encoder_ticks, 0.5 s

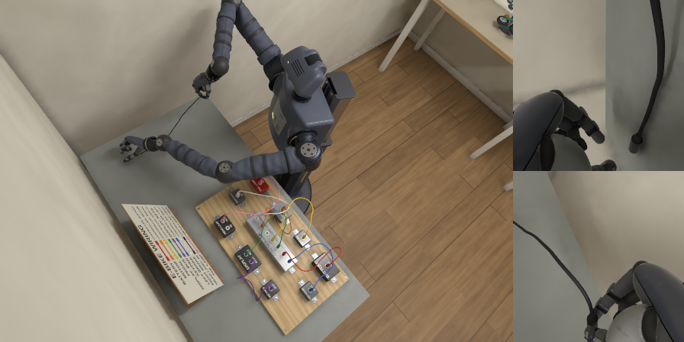R joints 133 53 -118 134 88 -88 107, 403 -217 180, -17 9 -98, 83 -52 -19, 0, tips 14 36 124, 16 58 126, 7 44 65, -10 41 58, -20 38 54. L joints 76 -1 -91 45 27 -30 -4, 794 -50 49, 77 31 -56, -38 92 -2, 10, tips 15 -29 124, 15 -65 125, 6 -43 74, -10 -40 66, -22 -39 60. Torso joints 645. Base. Camera 563 759 1448, -21 -40 -89, -96 24 12
3558,2653,706,3574,3051,1052,3271,0,14,36,124,16,58,126,7,44,65,-10,41,58,-20,38,54,2918,2038,1010,2563,2350,1708,2003,10,15,-29,124,15,-65,125,6,-43,74,-10,-40,66,-22,-39,60,645,0,0,2048

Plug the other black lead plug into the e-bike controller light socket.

3558,2653,706,3575,3051,1052,3270,0,18,62,113,21,33,115,7,44,65,-10,41,58,-20,39,55,2885,2049,1006,2555,2327,1771,1996,10,16,-29,124,15,-64,125,6,-43,75,-10,-40,65,-21,-39,59,645,0,0,2048
